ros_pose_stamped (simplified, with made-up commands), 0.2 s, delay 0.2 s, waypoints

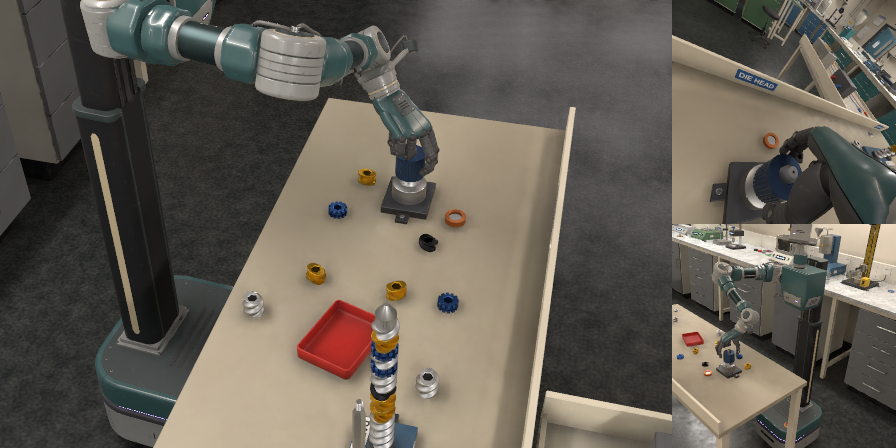R 525 24 883, 1 1 -100, 89 -45 0, 65, tips 15 7 124, 24 88 126, 6 87 126, -10 41 60, -22 40 54. Base. Camera 852 -1353 1919, -25 72 -65, 95 32 -1
pose: {position: {x: 0.5251, y: 0.0238, z: 0.8831}, orientation: {x: -0.853, y: -0.523, z: -0.007, w: 0.004}}
gripper: {position: 0.0655}
thumb: {thumb_x: 0.0149, thumb_y: 0.0068, thumb_z: 0.1243}
index: {index_x: 0.0237, index_y: 0.0879, index_z: 0.1257}
middle: {middle_x: 0.0059, middle_y: 0.0866, middle_z: 0.1256}
ring: {ring_x: -0.0098, ring_y: 0.0407, ring_z: 0.0600}
little: {little_x: -0.0215, little_y: 0.0397, little_z: 0.0541}
base: {forward: 0.0000, left: 0.0000, turn_left: 0.000}

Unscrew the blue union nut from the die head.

pose: {position: {x: 0.5251, y: 0.0238, z: 0.8811}, orientation: {x: -0.993, y: -0.118, z: -0.007, w: 0.006}}
gripper: {position: 0.0641}
thumb: {thumb_x: 0.0151, thumb_y: 0.0061, thumb_z: 0.1243}
index: {index_x: 0.0236, index_y: 0.0876, index_z: 0.1256}
middle: {middle_x: 0.0056, middle_y: 0.0859, middle_z: 0.1256}
ring: {ring_x: -0.0098, ring_y: 0.0405, ring_z: 0.0646}
little: {little_x: -0.0214, little_y: 0.0395, little_z: 0.0589}
base: {forward: 0.0001, left: 0.0000, turn_left: 0.001}
